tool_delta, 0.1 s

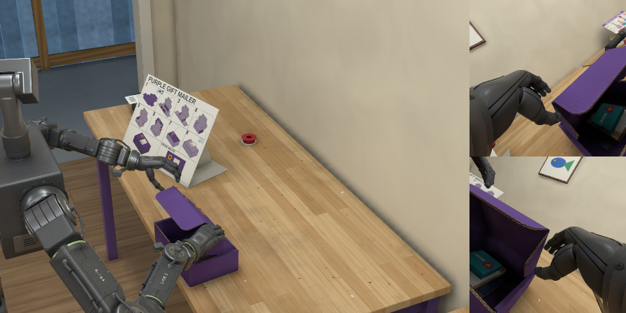R -71 1188 1580, 26 74 62, 55 -64 54, 38, tips 13 15 104, 18 66 105, 3 66 105, -10 66 102, -23 67 92. L -198 1130 1796, 55 83 -13, -84 54 -8, 45, tips 13 -10 105, 17 -67 105, 3 -68 105, -10 -69 102, -23 -71 92. Base. Camera 2118, 0 50 87, 100 0 0

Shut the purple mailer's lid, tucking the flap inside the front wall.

R491493503500499517501t500500500i500500500r500499500l500499500 L552479487489498498504t500502500i500497500m500498500r500498500l500498500 B500500500
